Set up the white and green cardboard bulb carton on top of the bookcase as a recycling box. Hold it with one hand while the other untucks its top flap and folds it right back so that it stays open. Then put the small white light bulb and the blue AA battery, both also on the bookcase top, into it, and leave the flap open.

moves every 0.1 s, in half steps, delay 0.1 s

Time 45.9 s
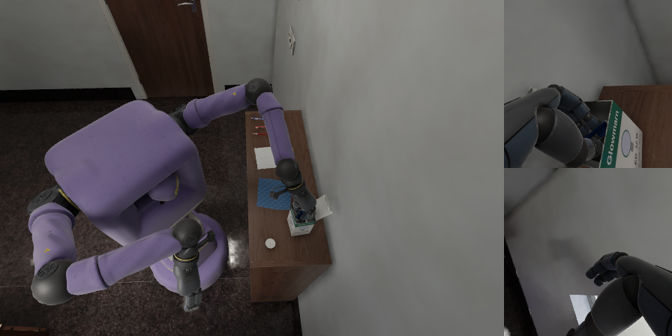C556 R454698280459591493534508406082t517489604i526592607m507592607e393651277 L546714345500600500420500560011t517474606i526448606m507448606e505645427

hold
Li500497500m500497500
hold
Li500498500m500498500
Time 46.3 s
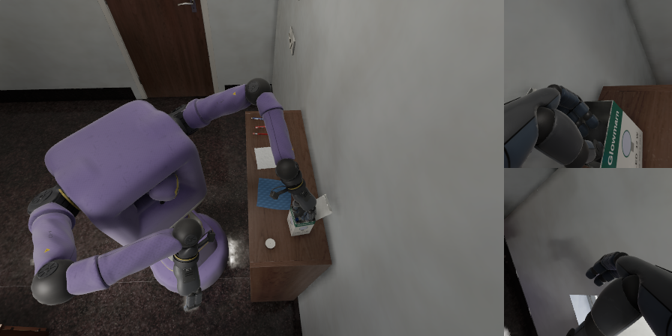C556 R454698280459591493534508406082t517489604i526592607m507592607e393651277 L546714345500600500420500560016t517477606i526445606m507445606e505645427

hold
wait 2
L496468500
L494438502t500505500i500494500m500494500
L485424513t500517500i500482500m500483500
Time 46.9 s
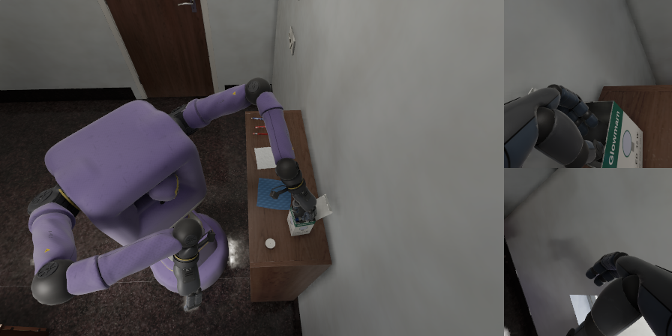C556 R454698280458591493534508406082t517489604i526592607m507592607e393651277 L546709345500600500420500560018t517477606i526443606m507443606e503643428

L469426525t500528500i500472500m500476501
L452430540t500528498i500472500m500473500
L438434553m500481499
L434438555502500500500t500509498i500490499m500490499
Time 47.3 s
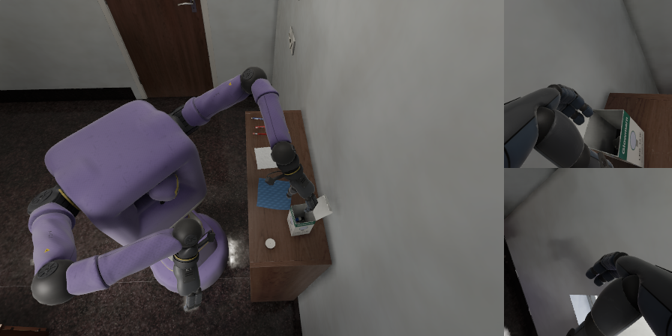C556 R454698280458591493534508406082t517489604i526592607m507592607e393651277 L540696350500600500420500560068t517502606i526418607m507418607e500638436

L442446551
L454458538
L467470526
L483482513
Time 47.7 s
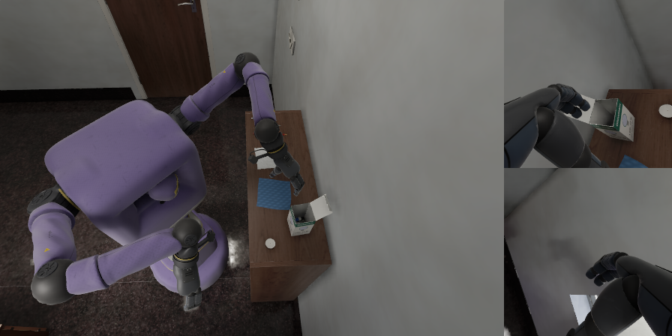C556 R453698280459591493534508406082t517489604i526592607m507592607e393651277 L528684360500600500420500560082t517511604i526408606m507408606e495635449

L492492504
Le506506498
hold
hold
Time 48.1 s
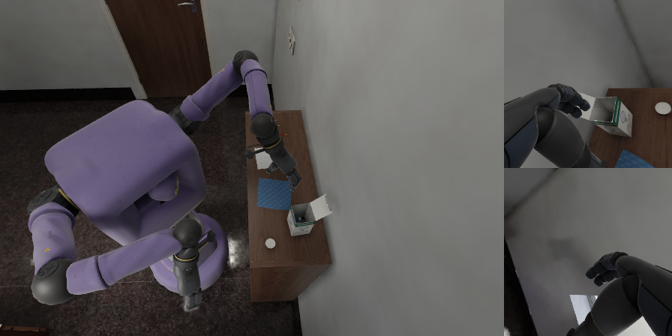C556 R454698280459591493534508406082t517489604i526592607m507592607e393651277 L526682362500600500420500560082t517511604i526408606m507408606e494635451

hold
hold
hold
hold
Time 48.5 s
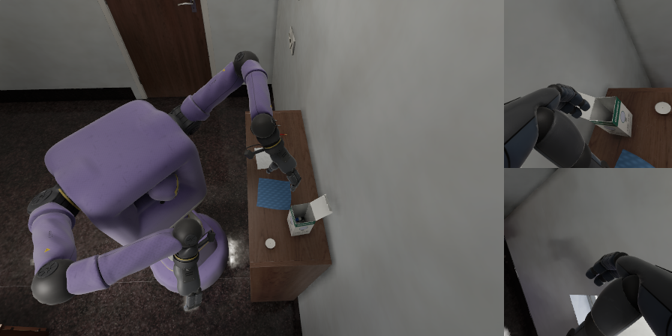C556 R454698280459591493534508406082t517489604i526592607m507592607e393651277 L526682362500600500420500560082t517511604i526408606m507408606e495636451

hold
hold
hold
hold
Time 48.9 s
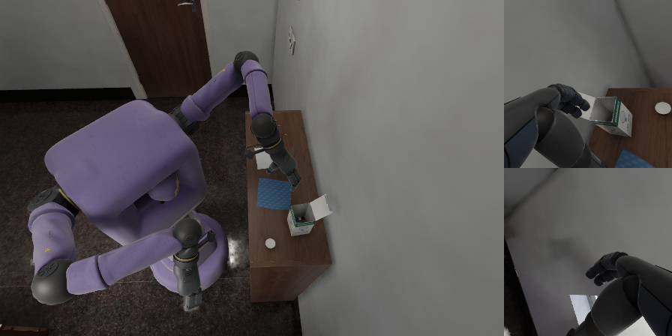C556 R454698280459591493534508406082t517489604i526592607m507592607e393651277 L526682362500600500420500560082t517511604i526408606m507408606e495636451

done
